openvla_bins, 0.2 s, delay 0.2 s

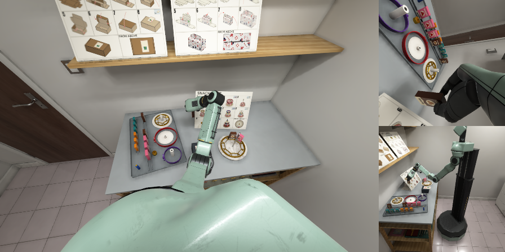R 22 -121 887, 2 -5 100, -100 9 3, 4, tips 20 40 148, 22 73 150, 8 54 76, -14 52 68. Base. Head -43 52. Camera 1641, 0 -62 -79

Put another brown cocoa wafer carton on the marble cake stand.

163 136 119 129 130 132 0 128 128 128 128 128 128 128 128 128 128 128 128 128 128 128 128 128
